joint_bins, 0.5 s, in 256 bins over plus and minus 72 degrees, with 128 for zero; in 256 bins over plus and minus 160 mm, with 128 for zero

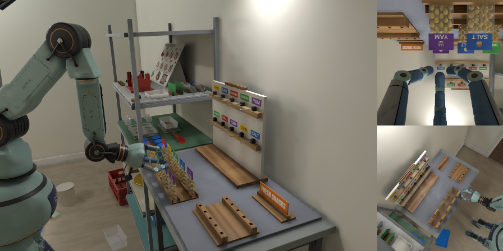R joints 26 36 140 -25 -69 -58, 493 -140 184, 93 -2 -37, 20 86 46, 21, tips 0 -24 146, 20 12 146, 8 -5 130. Torso joints 312. Base. Camera 226 -1073 636, 35 88 -31, 93 -38 -4

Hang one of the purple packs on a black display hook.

128 128 129 128 127 128 38 128 128 128 128 128 128 128 128 128 128 130 128 128
